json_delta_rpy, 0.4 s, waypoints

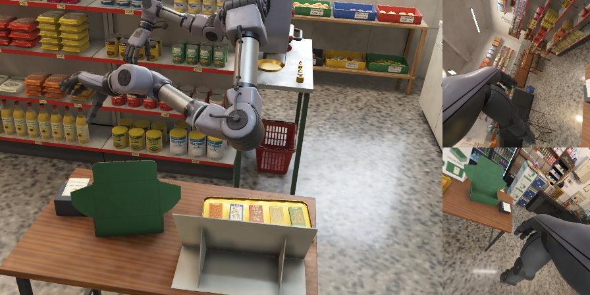R 534 -410 385, 0 0 -100, 37 93 0, 84, tips 15 -2 124, 25 96 125, 5 96 125, -15 96 122, -38 95 107. L 481 345 535, 61 14 -78, -64 66 -38, 96, tips 15 12 123, 26 -105 124, 5 -106 125, -16 -106 122, -40 -102 103. Base. Camera -65 1485 1137, 10 -85 -52, -99 -14 4

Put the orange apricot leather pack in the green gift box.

{"right": {"position": {"x": -0.3, "y": 0.6, "z": -0.1}, "thumb": {"thumb_x": 0.1, "thumb_y": 0.2, "thumb_z": 0.3}, "index": {"index_x": 0.5, "index_y": 0.7, "index_z": 0.2}, "middle": {"middle_x": 0.0, "middle_y": 0.2, "middle_z": 0.0}, "ring": {"ring_x": -0.4, "ring_y": -0.2, "ring_z": 0.0}, "little": {"little_x": 0.1, "little_y": 0.0, "little_z": 0.1}}, "left": {"position": {"x": -0.6, "y": 0.7, "z": -0.8}}, "base": {"forward": -20.4, "left": -13.6, "turn_left": 4.4}}
